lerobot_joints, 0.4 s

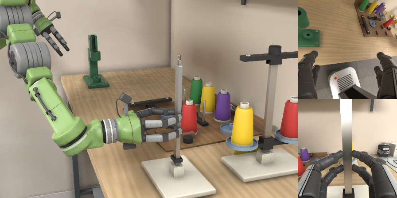R joints 85 0 45 26 124 -88 5, 364 -672 163, 98 -21 3, -21 -98 1, 14, tips 19 -15 147, 18 16 146, -18 16 146, -18 -15 146. L joints 38 -40 34 133 107 -150 123, 332 187 211, 45 -47 -76, -32 -88 35, 126, tips 18 74 147, 18 -74 147, -18 -74 147, -18 74 147. Torso joints 763. Base. Camera -117 -1440 516, 45 84 -31, 88 -47 -1
{"right_j1.pos": 84.7, "right_j2.pos": 0.2, "right_j3.pos": 45.0, "right_j4.pos": 26.0, "right_j5.pos": 123.5, "right_j6.pos": -88.2, "right_j7.pos": 5.0, "right_grip.pos": 11, "right_thumb_x.pos": 18.6, "right_thumb_y.pos": -14.8, "right_thumb_z.pos": 146.6, "right_index_x.pos": 18.4, "right_index_y.pos": 15.7, "right_index_z.pos": 146.5, "right_middle_x.pos": -18.4, "right_middle_y.pos": 15.7, "right_middle_z.pos": 146.3, "right_ring_x.pos": -18.4, "right_ring_y.pos": -14.6, "right_ring_z.pos": 145.7, "left_j1.pos": 38.4, "left_j2.pos": -40.3, "left_j3.pos": 33.8, "left_j4.pos": 132.8, "left_j5.pos": 106.8, "left_j6.pos": -149.6, "left_j7.pos": 123.3, "left_grip.pos": 100, "left_thumb_x.pos": 18.4, "left_thumb_y.pos": 74.0, "left_thumb_z.pos": 146.6, "left_index_x.pos": 18.4, "left_index_y.pos": -74.1, "left_index_z.pos": 146.5, "left_middle_x.pos": -18.4, "left_middle_y.pos": -74.1, "left_middle_z.pos": 146.5, "left_ring_x.pos": -18.4, "left_ring_y.pos": 74.1, "left_ring_z.pos": 146.5, "t1.pos": 763.0, "forward.pos": 0.0, "left.pos": 0.0, "turn_left.pos": 0.0}

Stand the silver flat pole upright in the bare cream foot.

{"right_j1.pos": 84.8, "right_j2.pos": 0.9, "right_j3.pos": 44.6, "right_j4.pos": 25.6, "right_j5.pos": 123.5, "right_j6.pos": -88.3, "right_j7.pos": 5.2, "right_grip.pos": 0, "right_thumb_x.pos": 18.4, "right_thumb_y.pos": -1.1, "right_thumb_z.pos": 140.9, "right_index_x.pos": 19.4, "right_index_y.pos": -4.0, "right_index_z.pos": 138.1, "right_middle_x.pos": -17.4, "right_middle_y.pos": -5.2, "right_middle_z.pos": 136.8, "right_ring_x.pos": -17.4, "right_ring_y.pos": 3.7, "right_ring_z.pos": 137.8, "left_j1.pos": 38.3, "left_j2.pos": -40.3, "left_j3.pos": 33.8, "left_j4.pos": 132.8, "left_j5.pos": 106.8, "left_j6.pos": -149.6, "left_j7.pos": 123.3, "left_grip.pos": 100, "left_thumb_x.pos": 18.4, "left_thumb_y.pos": 74.0, "left_thumb_z.pos": 146.6, "left_index_x.pos": 18.4, "left_index_y.pos": -74.1, "left_index_z.pos": 146.5, "left_middle_x.pos": -18.4, "left_middle_y.pos": -74.1, "left_middle_z.pos": 146.5, "left_ring_x.pos": -18.4, "left_ring_y.pos": 74.1, "left_ring_z.pos": 146.5, "t1.pos": 762.9, "forward.pos": 0.0, "left.pos": 0.0, "turn_left.pos": 0.0}
